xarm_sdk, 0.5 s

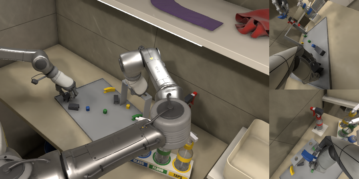R 686 66 241, 18 74 -65, 40 -66 -63, 8, tips 16 33 134, 17 66 135, 7 48 68, -11 47 60. L 545 367 27, 20 14 -97, -56 83 0, 21, tips 15 -30 134, 26 -68 136, 7 -66 136, -11 -44 72. Base. Camera 29 -606 976, 55 55 -63, 76 -65 10
right.set_servo_cartesian([686.2, 66.2, 241.2, -135.8, -24.6, 9.3])
right.set_gripper_position(65)
right.move_thumb(15.7, 32.9, 133.8)
right.move_index(16.7, 65.7, 135.1)
right.move_middle(7.5, 48.3, 67.8)
right.move_ring(-11.5, 46.7, 60.3)
left.set_servo_cartesian([545.4, 366.6, 27.2, 179.8, 14.2, -146.3])
left.set_gripper_position(174)
left.move_thumb(15.1, -29.8, 134.1)
left.move_index(25.7, -68.1, 135.8)
left.move_middle(6.5, -66.3, 135.6)
left.move_ring(-10.8, -43.7, 71.5)
base.move(0.0, 0.0, 0.0)

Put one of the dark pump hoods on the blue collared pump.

right.set_servo_cartesian([686.2, 66.3, 241.3, -135.8, -24.6, 9.3])
right.set_gripper_position(0)
right.move_thumb(17.5, 52.3, 127.4)
right.move_index(20.1, 46.1, 127.4)
right.move_middle(7.4, 48.4, 67.8)
left.set_servo_cartesian([545.3, 366.9, 26.7, 179.8, 14.3, -146.3])
left.set_gripper_position(27)
left.move_thumb(16.9, -50.4, 128.1)
left.move_index(24.1, -56.4, 132.3)
left.move_middle(5.8, -56.4, 131.5)
left.move_ring(-10.8, -43.7, 68.5)
base.move(-0.1, 0.0, 0.0)
